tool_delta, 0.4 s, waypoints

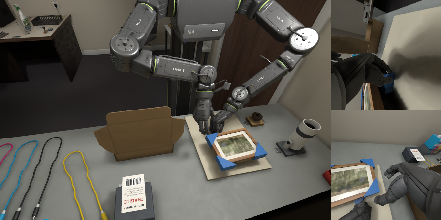R 180 498 445, 40 92 1, -46 21 -86, 61, tips 13 2 104, 20 76 105, 5 76 105, -8 34 56, -18 33 50. L 246 614 497, 4 87 -50, 100 0 7, 7, tips 12 -27 105, 20 -46 106, 5 -48 106, -8 -34 56, -18 -33 50. Base. Camera 650, 0 68 73, 100 0 0

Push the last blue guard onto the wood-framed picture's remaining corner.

R500500500t501500500i500500500m500500500r500500500l500500501 L500500500500500500493t501491498i499503499m500504498r500500498l500500498 B500500500
